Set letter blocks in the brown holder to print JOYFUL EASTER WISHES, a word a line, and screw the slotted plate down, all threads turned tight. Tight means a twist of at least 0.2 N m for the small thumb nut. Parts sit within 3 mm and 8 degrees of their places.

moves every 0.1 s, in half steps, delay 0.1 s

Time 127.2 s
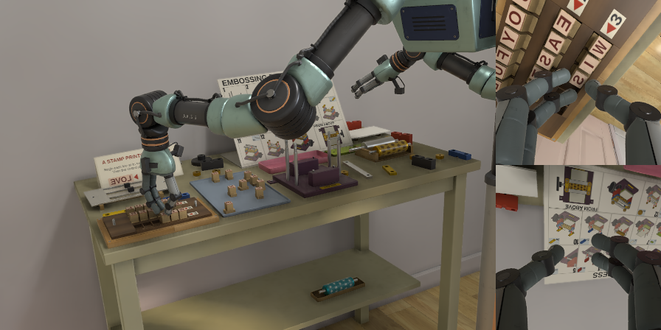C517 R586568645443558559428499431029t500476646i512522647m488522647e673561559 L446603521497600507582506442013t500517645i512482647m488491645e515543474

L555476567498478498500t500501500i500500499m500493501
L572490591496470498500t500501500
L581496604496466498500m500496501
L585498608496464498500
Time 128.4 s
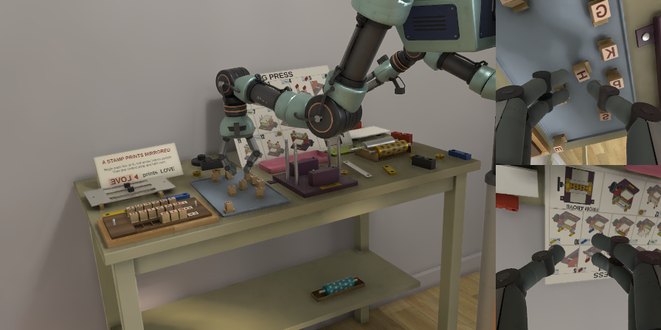C517 R586568645443558559427499431029t500476646i512522647m488522647e673561559 L490603577500600499600500503018t500518645i512482646m488483646e545557520

L504514502
hold
hold
hold
hold
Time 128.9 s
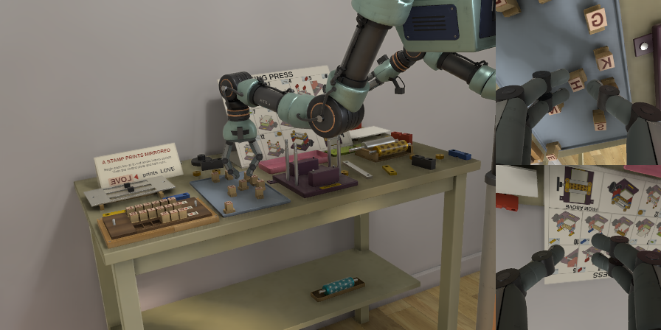C517 R586568645443558559428499431029t500476646i512522647m488522647e673561559 L490605577500600500600500504018t500518645i512482646m488483646e545557520

hold
L498500496
hold
hold
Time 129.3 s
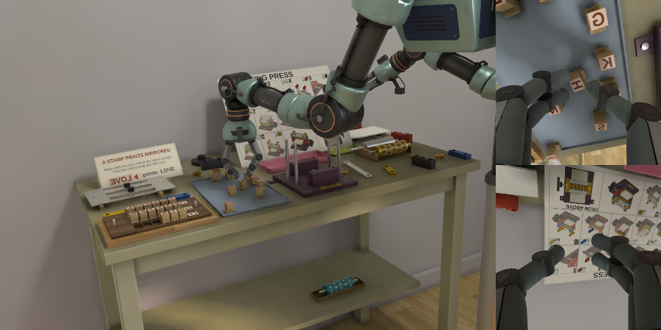C517 R586568645443558559428499431029t500476646i512522647m488522647e673561559 L490606577500600500600500504018t500518645i512482646m488483646e545557520

hold
L502508498
L502518498
L502522496500500498500
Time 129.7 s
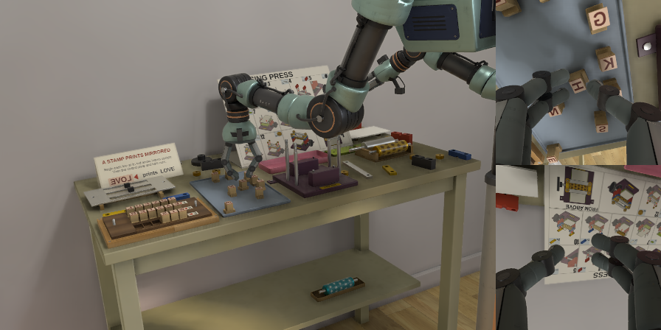C517 R586568645443558559428499431029t500476646i512522647m488522647e673561559 L490608577500600500600500504018t500518645i512482646m488483646e545557520

L502516498
L500506500
L502502500
hold
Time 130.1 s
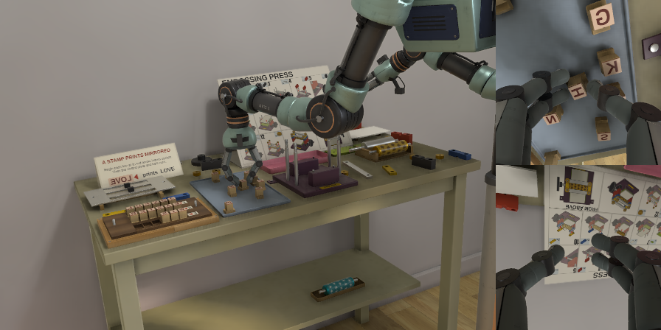C517 R586568645443558559428499431029t500476646i512522647m488522647e673561559 L490610577500600500600500504018t500518645i512482646m488483646e545557520

L502498498
Lt500497500i500504500m500503500
Lt500496500i500505500m500504500
L502500498t500496500
Lt500496500i500505500m500504500
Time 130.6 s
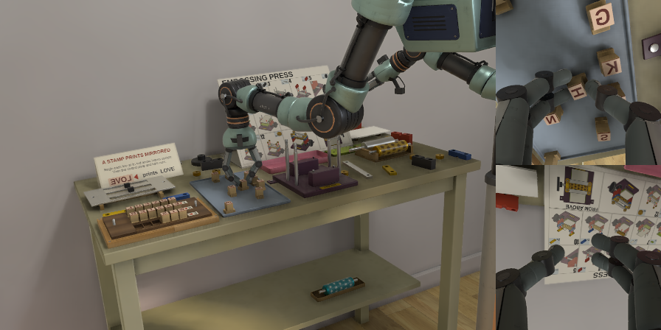C517 R586568645443558559428499431029t500476646i512522647m488522647e673561559 L490610577500600500600500504012t500515645i512486647m488485646e545557520

L502494498t500499500i500501500m500501500
L500480500t500497499i500502499m500503499
L500466498t500494497i500504498m500506498
L496446492500494500500t500493497
